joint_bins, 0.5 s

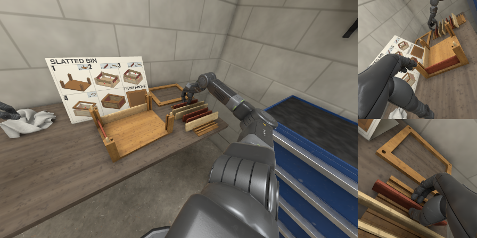R joints -20 78 42 83 75 -64 5, 428 -668 56, 0 0 -100, 94 -35 0, 16, tips 15 31 124, 23 62 125, 6 62 125, -10 40 66, -22 39 60. L joints 88 21 -45 69 105 -82 -44, 578 21 213, 1 -35 -94, -2 94 -35, 96, tips 15 12 123, 21 -106 124, 4 -106 125, -13 -107 122, -28 -104 102. Torso joints 186. Base. Head -54 36. Camera 124 -74 476, 37 -66 -65, -80 -58 13

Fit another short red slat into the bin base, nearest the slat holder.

128 128 126 128 128 131 128 38 128 130 128 128 126 128 129 126 128 128 128 128 128 128 128 128 128 128 128 128 128 128 255 128 128 128 128 128 128 128 128 128 128 128 128 128 128 128 128 128 128 128 128 128
